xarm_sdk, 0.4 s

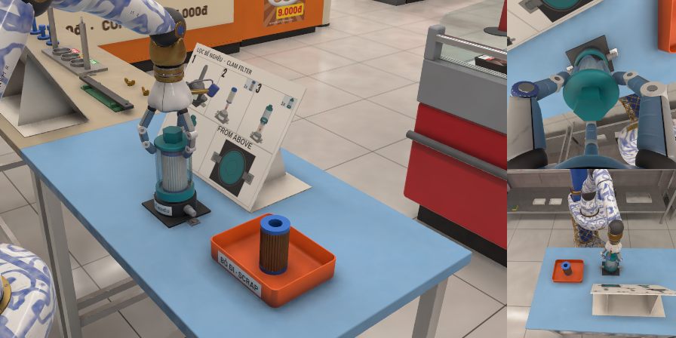R 573 -33 959, 0 0 -100, -96 -27 0, 70, tips 0 -44 146, 37 21 146, -37 21 146. Base. Camera -310 -701 1498, 78 41 -48, 48 -88 2
arm.set_servo_cartesian([573.4, -33.4, 959.4, 180.0, -0.2, -74.1])
arm.set_gripper_position(420)
arm.move_thumb(0.0, -43.8, 146.0)
arm.move_index(37.0, 21.5, 146.1)
arm.move_middle(-37.2, 21.0, 146.0)
base.move(0.0, 0.0, 0.0)

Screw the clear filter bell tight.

arm.set_servo_cartesian([573.7, -33.6, 961.3, 180.3, -0.4, -79.5])
arm.set_gripper_position(419)
arm.move_thumb(0.0, -45.2, 146.1)
arm.move_index(38.1, 22.1, 146.2)
arm.move_middle(-38.1, 22.0, 146.1)
base.move(0.1, 0.1, 0.0)
